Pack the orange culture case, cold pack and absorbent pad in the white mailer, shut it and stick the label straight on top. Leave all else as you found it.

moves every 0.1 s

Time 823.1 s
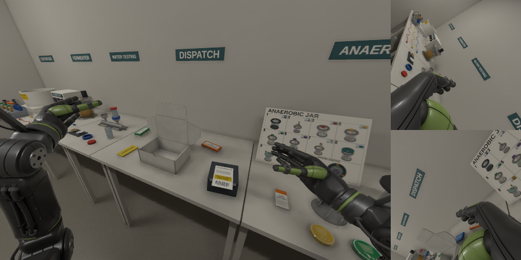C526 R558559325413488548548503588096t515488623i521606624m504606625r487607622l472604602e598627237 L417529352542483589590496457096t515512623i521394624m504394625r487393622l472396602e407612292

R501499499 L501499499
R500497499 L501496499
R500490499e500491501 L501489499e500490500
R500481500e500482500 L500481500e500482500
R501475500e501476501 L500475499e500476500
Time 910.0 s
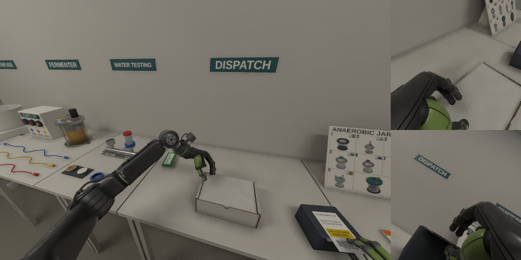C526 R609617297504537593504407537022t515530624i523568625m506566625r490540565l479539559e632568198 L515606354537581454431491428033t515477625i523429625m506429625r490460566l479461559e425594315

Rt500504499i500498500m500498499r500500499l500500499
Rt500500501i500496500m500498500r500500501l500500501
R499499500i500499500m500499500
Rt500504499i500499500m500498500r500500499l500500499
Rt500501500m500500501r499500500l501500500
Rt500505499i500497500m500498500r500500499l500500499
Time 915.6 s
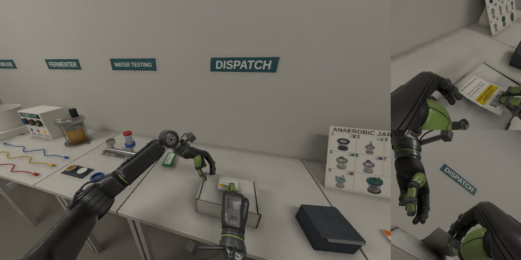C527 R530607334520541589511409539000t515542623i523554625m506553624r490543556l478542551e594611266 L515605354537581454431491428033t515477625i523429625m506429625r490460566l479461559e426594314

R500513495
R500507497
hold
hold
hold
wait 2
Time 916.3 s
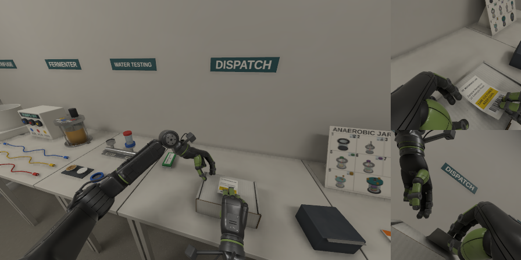C527 R529609334520541589511409539000t515541623i523553625m507552624r490543556l478542551e593613265 L515605354537581454431491428033t515477625i523429625m506429625r490460566l479461559e426594314

R502499498
hold
hold
hold
L509500496
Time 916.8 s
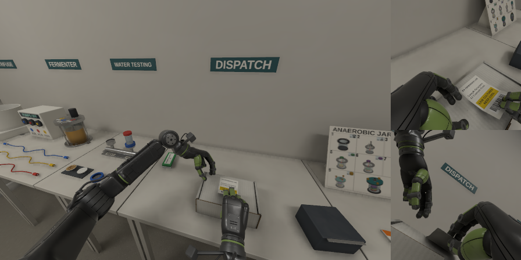C527 R530609333520541589511409539000t515541623i523553625m507552624r490543556l478542551e594613265 L515606354537581454431491428033t515477625i523429625m506429625r490460566l479461559e426594314

L520502492
L531504488
L537506485
L533508487
Rt500508497i499496498m499496498 L523511490
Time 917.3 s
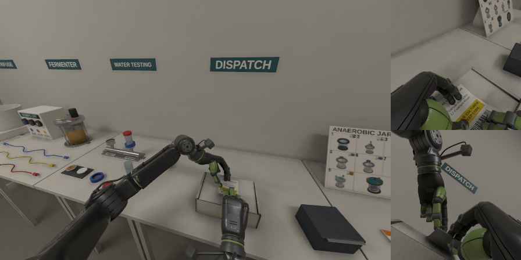C527 R530609334520541589511409539000t515541623i523553625m506552624r490543556l478542551e593613265 L531609348537581454431491428033t515477625i523429625m506429625r490460566l479461560e435597316

R500497499t500503499i500499499m500499499 L512514495
R500496500t500499500i500501500m500501500 L503514498
R500496501t500497500i500503500m500503500 L499508499
R501495500t500499500i500501500m500501500 Lt499500500
R501495500t500498500i500503500m500503500 Lm500497502
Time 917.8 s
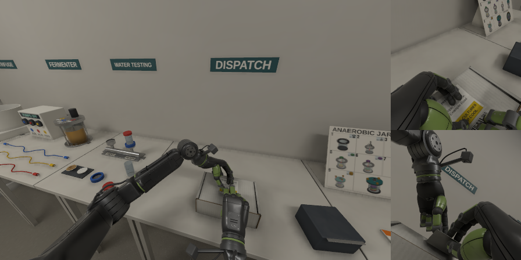C526 R530608334520541589511409539002t515537624i523555624m506554624r490543556l478542551e594612265 L533612348538581455431492428032t516478625i523429625m507431624r490460566l479461560e437599315

R501496500t500496500i500505501m500506501r500499502l500499501
R500497500t500494500i500505501m500506501r500496504l500500503 Lm499496503
Rt499494500i500504501r500499505l500499504 Lm499495503
Rm500502500r500499503
Rt499497500r500501504l501498504 Lm499494503
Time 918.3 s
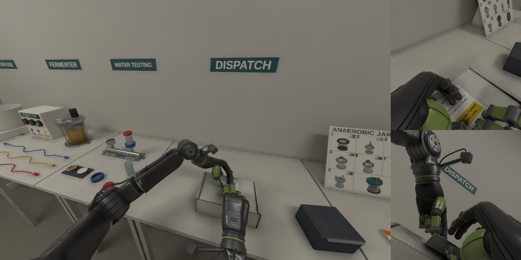C526 R530607335520541589511409539016t515530624i523561626m506561625r490541561l478540555e594612266 L533612348538581455431492428032t515478625i523429625m507431624r490460566l479461560e437599315

Lm498494503
Rr500501503l501499503
Rr500500502 Lm498493503
R500500500t500501500
Rr500499501l500500501 Lm499492504
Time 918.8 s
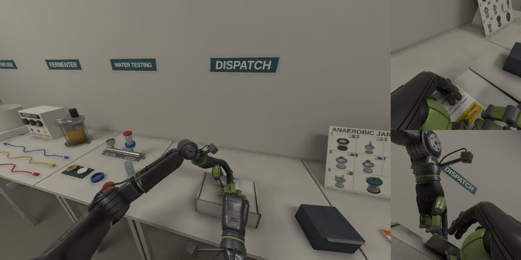C526 R530608335520541589511409539016t515530624i523561626m506561625r490541565l479539559e594612266 L533612348538581455431492428033t515478625i523429625m506431624r490460566l479461560e437599315

Rr500499501 L499507499
Rt500501501
Rt500501501 Lm499491504
Rt500502500
Rt501500500i500502500m500502500 Lm499490504
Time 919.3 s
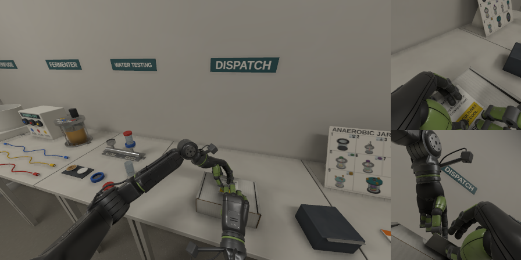C526 R530608335520541589511409539015t515531625i523561626m506561625r490540566l478539560e594612266 L533612348538581455431493428032t515478625i523429625m506431625r490460566l479461560e437599315

Rt500499500 L499509498m499489503
R500499498 L499510498
R499500496 Lm499488503
R499500495t501499500
R499499496
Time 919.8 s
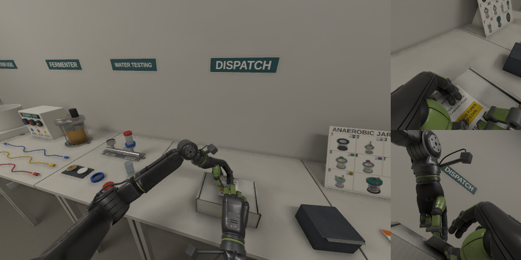C526 R530608334520541589511409539020t515528625i523563626m506563625r490540566l478539560e594613266 L533612348538581455431493428033t515478625i523429625m506431624r490460566l479461560e437599315

R499498496t501501499 Lm498487504
R499498496 L499509499
R499498495
R498499495t500504499 Lm498486505
R498498495t500505498 Lm498485505
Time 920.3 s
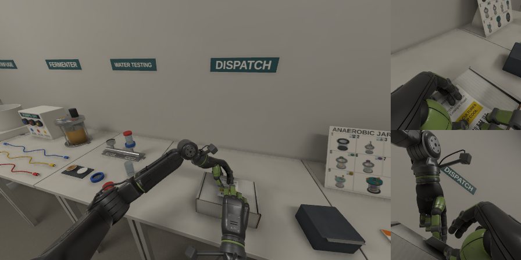C526 R530608333520540589511409539021t515527625i523563626m506563625r490540566l478539560e593613265 L533612348538581455431493428033t515478625i523429625m506431624r490460566l479461560e437599315

R498498494
R498498494t500505498e499499502 Lt500499499
R497498493 Lm498484504
R496497491t499505499 Lm499483505
R498499490t500500501
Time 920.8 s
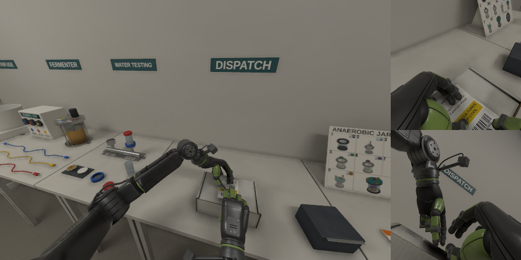C526 R529607330520540589511409539015t515533623i523563626m506563625r490540566l478539560e593613266 L533612348538581455431493428032t515477624i523429625m506430625r490460566l479461560e437599316

R498500490 Lt500501501m499483505
R497500489t500498501e495511492
R497500490e495514489
R499500494 Lm498483504
R500500498
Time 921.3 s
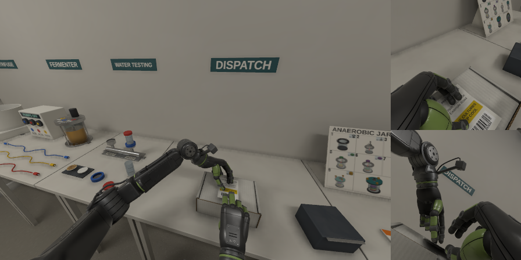C526 R527607325520541589511409539017t515531624i523563626m506563625r490540566l478539560e592618262 L533612348538581455431493428034t515478625i523429625m506429625r490460566l479461560e437599316

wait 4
R501500502
hold
Lm499483504
hold
hold
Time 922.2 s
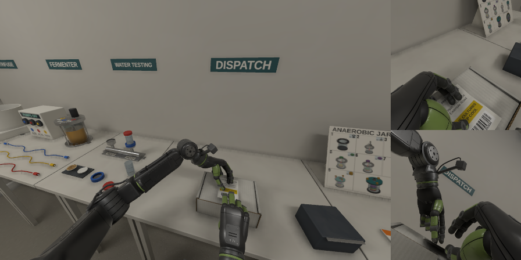C526 R527607326520541589511409539017t515531624i523563626m506563625r490540566l478539560e592618262 L533612348538581455431493428034t515478625i523429625m506429625r490460566l479461560e437599316

R507496498t500499500i500501500m500501500 L501501499m498482504
R512491496t500497500i500503500m500503500 L501494498499499502500
R517487495t500497500 L501493495503494500500
R519486494t500496500i500504500m500504500 L500495490507489498500t500501500i500499500m499493500e483503494
R519487494500500501500t500497500 L498496487509486496500m501506498
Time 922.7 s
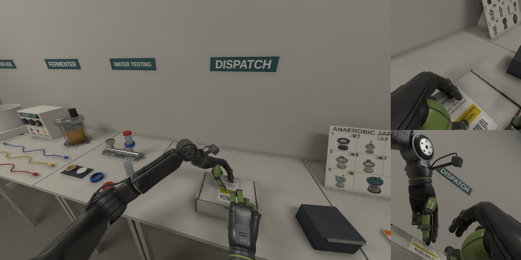C527 R533603323520541589511409539024t515527624i523566626m506567625r490540566l478539560e597615259 L533610346542583462437496422042t515478625i523429625m504412629r490460566l479461560e433599314

R518488497499499502500t500496500i500504500m500504500 L498498486509485495500t500500499m502503497
R517491501 L499501486509485495500t500494499i500502500m501505497r500500499l500500499
R517493503499498502500t500496500i500504500m500504500e517486495 L500502487509486496500t500501500i500499500m501507498r500500501l501500500
R517494505499498502500 L501506491507490497500m500506499
R516495506499498502500t500496500i500504500m500504500 L500512495504495499500m500505500r500500501l500500501
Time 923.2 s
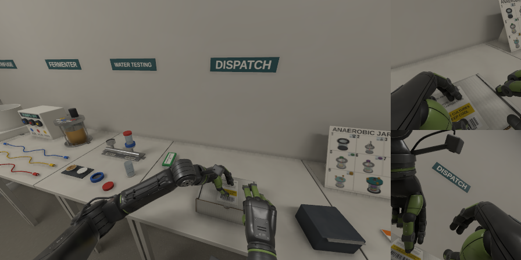C527 R542599324516543589513410541035t515522624i523572626m506572625r490540566l478539560e607609256 L533611341555583488459514410038t515478624i523428625m506422625r490460566l479461559e428606308

R516496506499498502500 L500512497m500505500
R515496506499498502500t500495500i500504500m500504500 L500509499500499500500
R515496507498498502500 L500509499
R516496508498498503500t500496500i500504500m500504500 L501507499t497503500
R517496507499498503500 L501500499
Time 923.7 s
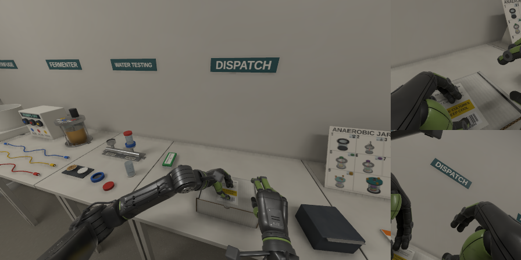C526 R551597329511546588515412545046t515516624i523577626m507577625r490540566l478539560e615603251 L533613341556582490461516409035t518477624i523427625m506426625r490460566l478461560e427608307

R516496507499498502500t500496500i500504500m500504500 L502494499t495506501i500498500m500499500
R515496507499498502500 L503490500t495507501m500498500
R515495506499498502500t501495500i500504500m500504500 L503489501500500500500t498507500i500496500m500496500
R515495506499498502500e512485491 L504492501499499500500t501503500
R515495506498498503500t500496500i500504500m500504500 L506496502t502503500i500495500m500495500
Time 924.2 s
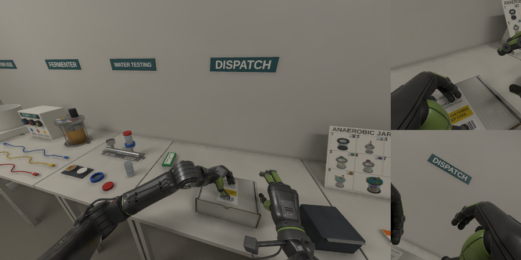C527 R559595333505548587517413547057t515511624i523583626m507583625r490540566l478539560e622596245 L534610341555583489462514409047t514485625i523423625m506423625r490460566l478461560e430607309

R515496506 L507499502499499500500
R516496507499498502500t500496500i500504500m500504500 L507499502t501504500i500495500m500495500
R516495507499498502500 L506499502499499501500
R515495506498498503500t500496500i500504500m500504500 L506499502499499501500t500504500i500496500m500496500
R514495506498498503500 L506502501499499500500
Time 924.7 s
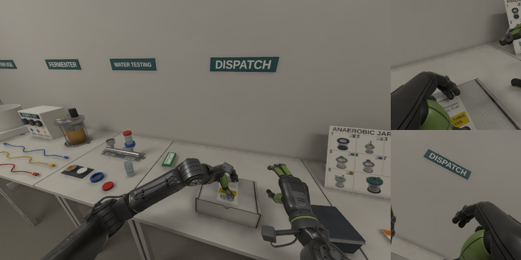C527 R567594337500551586519416550067t515506624i523588626m507588625r490540566l478539560e626589239 L538610342555583489463512408057t515489625i523417625m506417625r490460566l478461560e434606310

R515496507499498502500t500496500i500504500m500504500 L504507501
R515495507499498502500 L502511500500499500500
R514495506499498502500t500496500i500503500m500503500 L500512499
R512495505499498502500 L499509499
R511497505
